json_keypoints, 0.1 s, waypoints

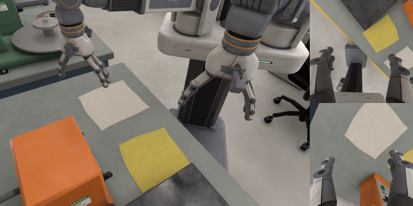R 436 -476 1008, 0 0 -100, 0 100 0, 126, tips 0 -75 146, 12 74 147, -12 74 147. L 552 -89 1093, 0 0 -100, 0 -100 0, 126, tips 0 75 145, 12 -74 147, -12 -74 147. Camera 900 -182 1414, -70 -9 -70, -19 98 6
{"right": {"points": [436.2, -475.6, 1128.1, 436.1, -548.6, 1008.1, 436.0, -402.5, 1008.2], "thumb": [0.0, -74.9, 145.6], "index": [11.5, 73.6, 146.8], "middle": [-11.5, 73.6, 146.8]}, "left": {"points": [551.9, -89.5, 1212.6, 551.8, -162.4, 1092.5, 551.8, -16.3, 1092.6], "thumb": [0.0, 75.2, 145.4], "index": [11.5, -74.1, 146.5], "middle": [-11.5, -74.1, 146.5]}}

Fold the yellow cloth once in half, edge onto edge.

{"right": {"points": [439.1, -471.9, 1127.7, 439.0, -541.2, 1007.7, 439.0, -402.6, 1007.7], "thumb": [0.0, -65.9, 145.6], "index": [11.5, 64.6, 146.8], "middle": [-11.5, 64.6, 146.8]}, "left": {"points": [551.4, -90.8, 1210.4, 550.0, -160.2, 1090.3, 552.4, -20.9, 1090.5], "thumb": [0.0, 66.2, 145.4], "index": [11.5, -65.1, 146.5], "middle": [-11.5, -65.1, 146.5]}}
